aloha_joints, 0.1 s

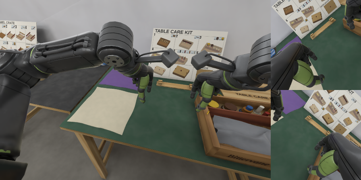R joints 115 47 -86 125 -97 83 -104, 415 -110 150, -2 9 -100, 100 10 -1, 29, tips 15 16 124, 15 77 126, 6 44 75, -10 40 66, -22 39 60. L joints 104 36 -74 121 78 -90 77, 416 54 149, -3 -11 -99, -98 19 1, 29, tips 15 -16 124, 15 -77 126, 7 -44 74, -10 -40 66, -21 -39 59. Torso joints 235. Base. Camera 105 21 416, 76 17 -63, 22 -97 0
[1.814, 0.627, -1.290, 2.112, 1.362, -1.568, 1.335, 0.30, 0.015, -0.016, 0.124, 0.015, -0.077, 0.126, 0.007, -0.044, 0.074, -0.010, -0.040, 0.066, -0.021, -0.039, 0.059, 2.013, 0.817, -1.502, 2.174, -1.688, 1.453, -1.813, 0.30, 0.015, 0.016, 0.124, 0.015, 0.077, 0.126, 0.006, 0.044, 0.075, -0.010, 0.040, 0.066, -0.022, 0.039, 0.060, 0.235, 0.000, 0.000, 0.000]

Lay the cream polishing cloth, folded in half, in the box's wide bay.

[1.814, 0.625, -1.291, 2.111, 1.362, -1.569, 1.337, 0.31, 0.015, -0.016, 0.124, 0.015, -0.077, 0.126, 0.007, -0.044, 0.074, -0.010, -0.040, 0.066, -0.021, -0.039, 0.059, 2.012, 0.819, -1.502, 2.175, -1.688, 1.452, -1.814, 0.31, 0.015, 0.016, 0.124, 0.015, 0.077, 0.126, 0.006, 0.044, 0.074, -0.010, 0.041, 0.066, -0.021, 0.039, 0.060, 0.235, 0.000, 0.046, 0.001]
